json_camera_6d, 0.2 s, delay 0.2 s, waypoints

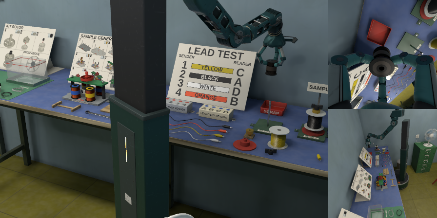R 501 -204 1901, -1 92 38, -53 32 -78, 40, tips 0 -30 137, 24 14 136, -24 14 136. Base. Camera 791, 0 -92 -39
{"arm": {"position": [0.501, -0.204, 1.901], "rotation": [0.847, 0.212, -0.488, -0.532, 0.321, -0.783], "gripper": 0.040, "thumb": [0.000, -0.030, 0.137], "index": [0.024, 0.014, 0.136], "middle": [-0.024, 0.014, 0.136]}, "base": [0.000, 0.000, 0.000]}

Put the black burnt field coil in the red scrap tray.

{"arm": {"position": [0.527, -0.208, 1.910], "rotation": [0.840, 0.214, -0.499, -0.543, 0.325, -0.775], "gripper": 0.026, "thumb": [0.000, -0.019, 0.130], "index": [0.016, 0.003, 0.130], "middle": [-0.017, 0.004, 0.131]}, "base": [0.000, 0.000, -0.001]}
